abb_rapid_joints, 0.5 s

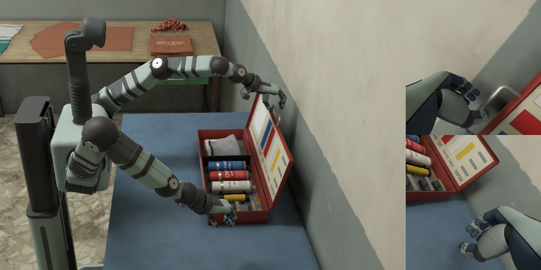R joints 166 29 -19 121 -14 -5 -48, 489 -310 154, 16 7 -99, 93 33 17, 19, tips 12 23 104, 18 55 105, 4 55 106, -11 55 102. L joints 128 6 53 47 48 -9 -39, 733 118 320, 35 0 -94, -94 0 -35, 26, tips 12 -20 104, 18 -58 105, 3 -59 106, -11 -59 102. Torso joints 660. Base. Camera 316 -1406 1132, 8 85 -52, 100 -8 3
T_ROB_R: MoveAbsJ [166.4,29.5,-18.9,120.6,-14.2,-4.6,-48.0], vmax, fine, tool0;
T_ROB_R: g_MoveTo 19.4;
T_ROB_R: Set_thumb [12.1,23.1,104.2];
T_ROB_R: Set_index [17.5,54.9,105.4];
T_ROB_R: Set_middle [3.7,55.4,105.6];
T_ROB_R: Set_ring [-10.8,55.3,102.4];
T_ROB_L: MoveAbsJ [127.7,5.9,53.2,46.8,47.7,-9.3,-38.8], vmax, fine, tool0;
T_ROB_L: g_MoveTo 26.0;
T_ROB_L: Set_thumb [12.3,-19.9,104.3];
T_ROB_L: Set_index [17.6,-58.5,104.9];
T_ROB_L: Set_middle [3.4,-58.6,105.6];
T_ROB_L: Set_ring [-10.7,-59.4,102.4];
Set_torso [659.8];
Set_base [0.0,0.0,0.0];

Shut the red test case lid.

T_ROB_R: Set_thumb [12.1,22.3,104.2];
T_ROB_R: Set_middle [3.7,55.3,105.5];
T_ROB_R: Set_ring [-10.8,55.3,102.5];
T_ROB_L: MoveAbsJ [126.5,6.4,53.0,47.5,46.6,-8.3,-38.4], vmax, fine, tool0;
T_ROB_L: g_MoveTo 26.4;
T_ROB_L: Set_thumb [12.1,-19.6,104.3];
T_ROB_L: Set_index [17.5,-58.9,104.9];
T_ROB_L: Set_middle [3.4,-59.2,105.4];
T_ROB_L: Set_ring [-10.8,-59.1,101.6];
Set_base [-0.2,0.0,0.0];
